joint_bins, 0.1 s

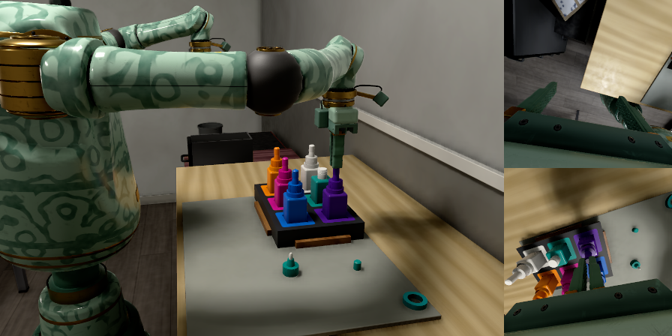R joints 93 18 -86 69 122 -111 95, 566 -106 173, 1 0 -100, -14 -99 0, 6. L joints 124 87 -106 112 140 -126 70, 366 458 253, 1 0 -100, 0 -100 0, 110. Torso joints 368. Base. Camera 196 -868 449, 22 92 -33, 97 -24 -2

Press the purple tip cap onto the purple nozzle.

128 128 128 128 128 128 128 38 128 128 128 128 128 128 128 255 128 128 128 128
